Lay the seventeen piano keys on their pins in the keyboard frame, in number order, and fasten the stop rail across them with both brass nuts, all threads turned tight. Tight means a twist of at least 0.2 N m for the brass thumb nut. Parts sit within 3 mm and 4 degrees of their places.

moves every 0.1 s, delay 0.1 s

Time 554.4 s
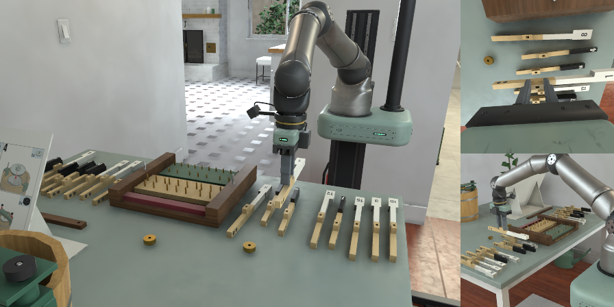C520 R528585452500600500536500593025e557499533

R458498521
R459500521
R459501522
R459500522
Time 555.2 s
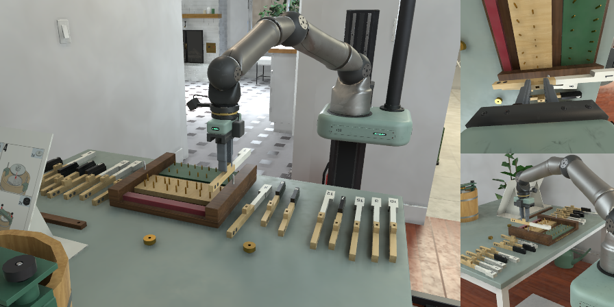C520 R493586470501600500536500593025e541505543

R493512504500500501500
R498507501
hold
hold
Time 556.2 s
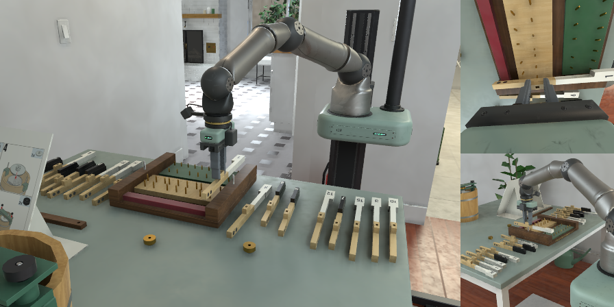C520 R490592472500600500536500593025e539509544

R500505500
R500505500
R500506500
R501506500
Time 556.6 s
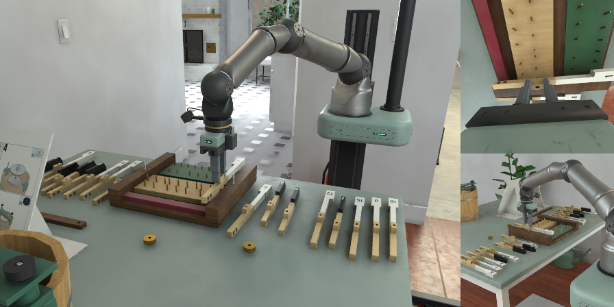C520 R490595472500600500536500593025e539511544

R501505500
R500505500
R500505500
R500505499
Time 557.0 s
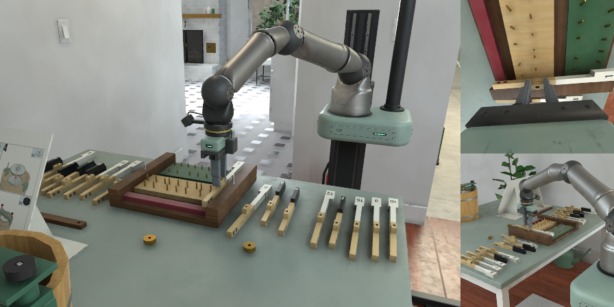C520 R490597472501600500536500593025e538511543

R500505500
R500504500
hold
hold
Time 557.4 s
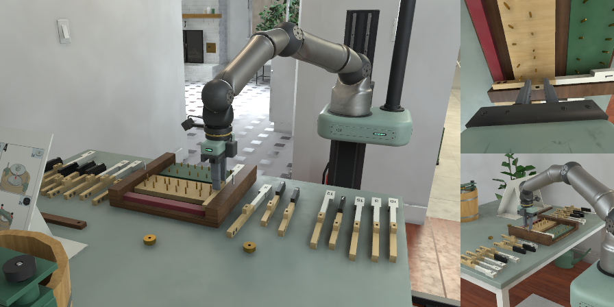C520 R490599472500600500536500593025e538512543

hold
R500501500500500499513
hold
R500500500500500500500
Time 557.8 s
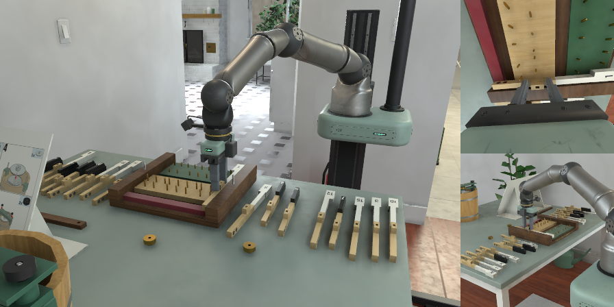C520 R490599472501600500536500593038e538513543

R500493500
R501485499
R508480492
R517479483
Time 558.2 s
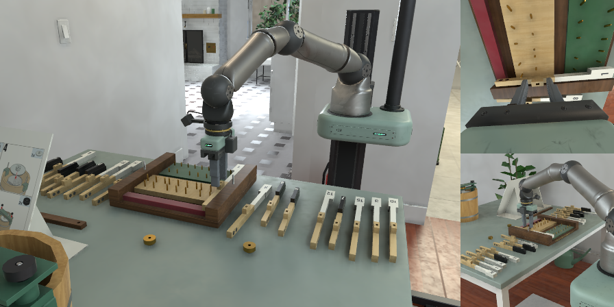C520 R491593470501600500536500593038e539510543

R525485476500499500500
R530494472
R532499469500499501500
R532501469
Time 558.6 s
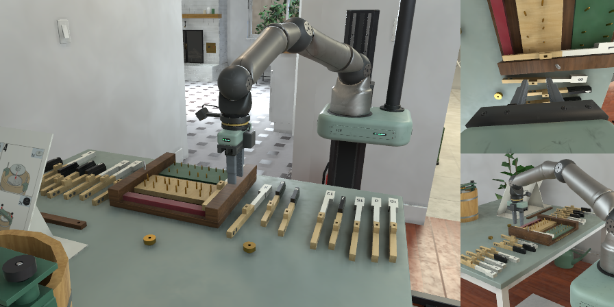C520 R502590460501600500535500594038e544509538

R532500470
R532500470500499500500
R528500472
R523501478
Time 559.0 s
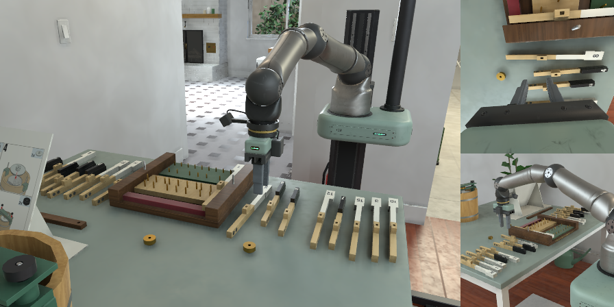C520 R516589446500600500534500594038e552513529

R514500487
R505500495
hold
hold
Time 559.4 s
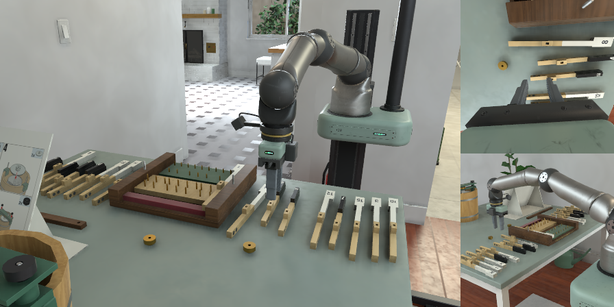C520 R521590442500600500534500594038e557517524

hold
B500498500
B500493500
B500485500
B500478500
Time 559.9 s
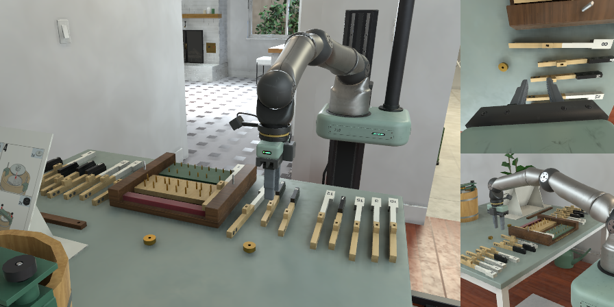C520 R519590443500600500534500594038e554517525

B500472500
B500466500
B500460500
B501454500
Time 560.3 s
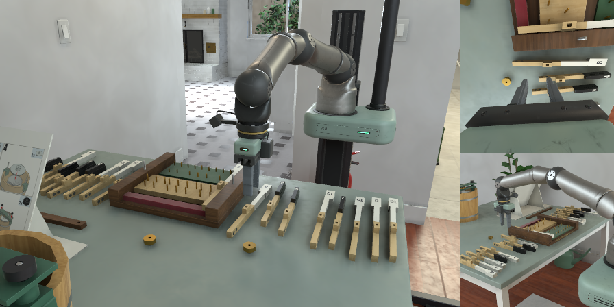C520 R507590447500600500534500594038e544517529

B501450500
B500445500
B500441500
B500437500
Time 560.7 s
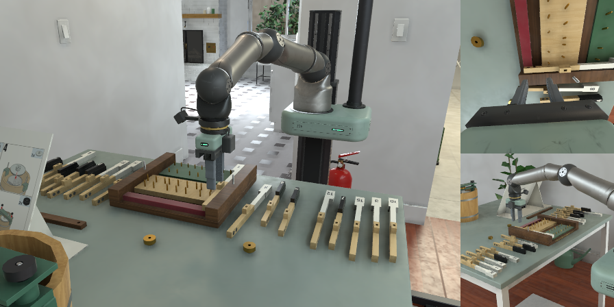C520 R485590456500600500534500594038e524517537

B500435500
B500433501
B501431501
B501430500
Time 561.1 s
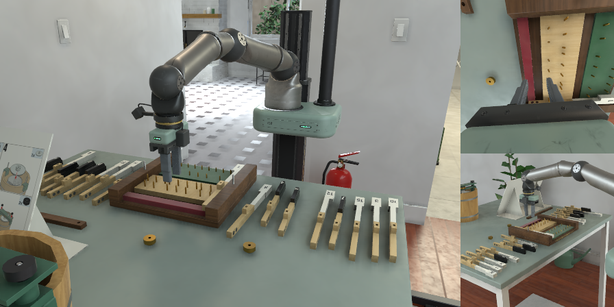C520 R454590468500600500534500594038e489517550

B500430500
B500430500
B500431500
B500433500
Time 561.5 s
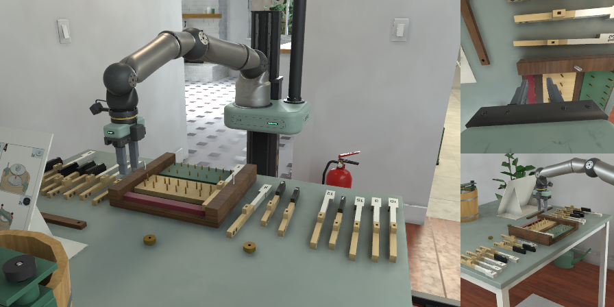C520 R425590479500600500534500594038e460517562

B500435500
B500438500
B500442500
B500446500
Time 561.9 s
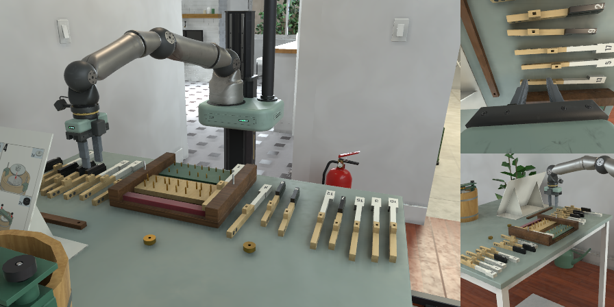C520 R401590488500600500534500594038e440517570

B500451500
B501456500
B501461500
B499467500
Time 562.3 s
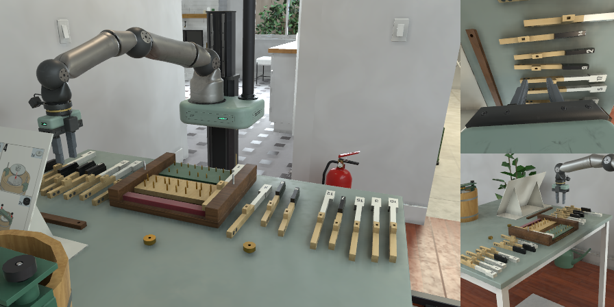C520 R381590496500600500534500594038e419517577

B499473500
B501480500
B501487500
B500494500
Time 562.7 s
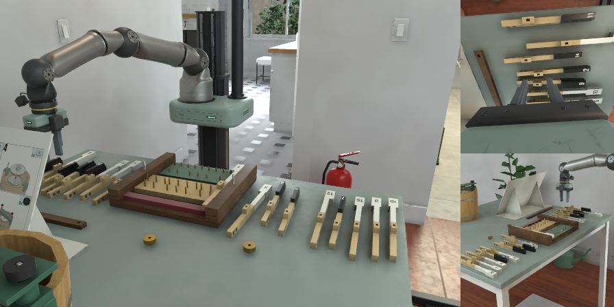C520 R371590500500600500534500594038e407517582

hold
hold
hold
hold
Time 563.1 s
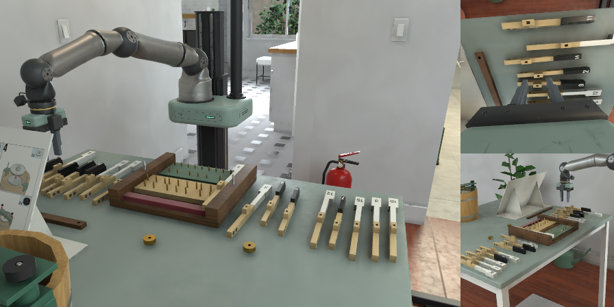C520 R371590500500600500534500594038e406517583

R502514500
R504527500
R503533499
R503530500
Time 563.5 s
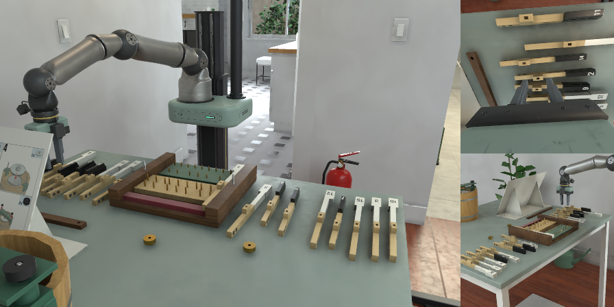C520 R372599500500600500534500594038e406520582

R502523500
R500515500
R499509500
R500504500
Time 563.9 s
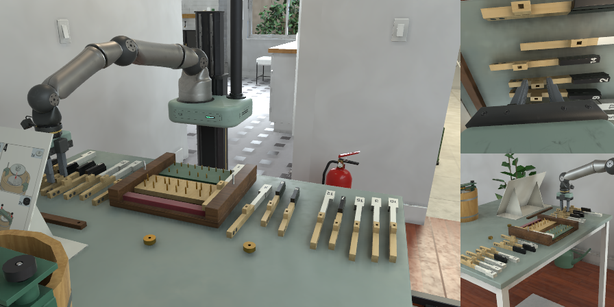C520 R372607500500600500534500594038e405524581

hold
R500500500
R499500500500500500475
hold
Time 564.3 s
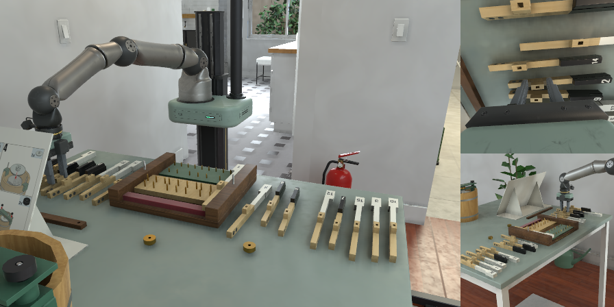C520 R372607500500600500534500594038e405524581

hold
hold
R501499500
R501492500
R500484500
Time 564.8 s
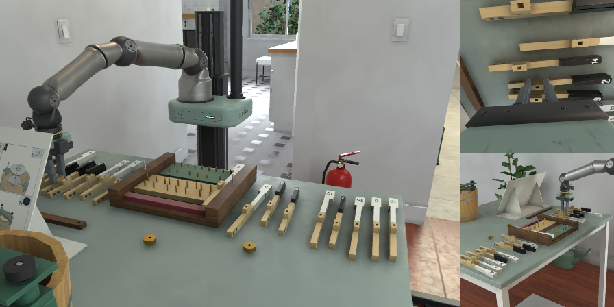C520 R372607500500600500534500594025e405524581

R499477500
R499473501500501500500
R499471503
R498472506501501500500
